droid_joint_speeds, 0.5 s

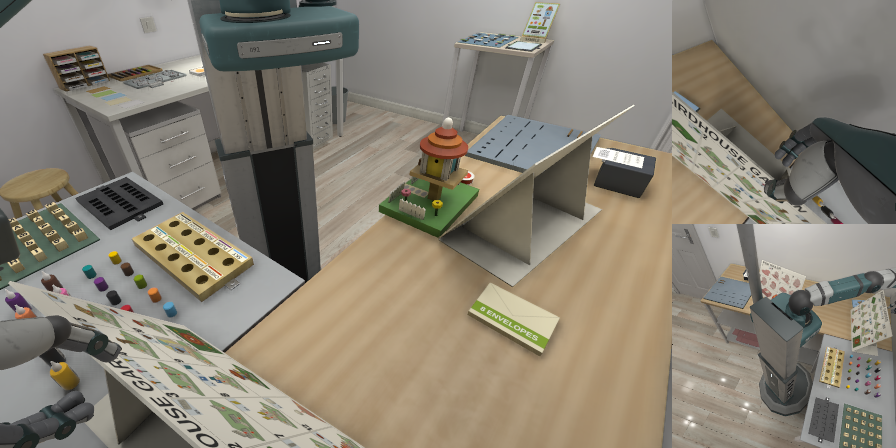R joints 27 76 32 69 27, 671 -283 1084, -32 48 -82, 48 -66 -57, 31, tips 15 24 125, 24 70 126, 6 70 125. Torso joints 869. Base. Camera 884 -141 1357, -74 27 -62, 36 93 -2

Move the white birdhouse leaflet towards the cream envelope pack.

[-0.01, -0.07, 0.22, -0.16, -0.01, 0.67, 0.000, 0.000, 0.000, 0.000, 0.000, 0.000, 0.000, 0.000, 0.000, 0.000, 0.000, 0.000, 0.000]
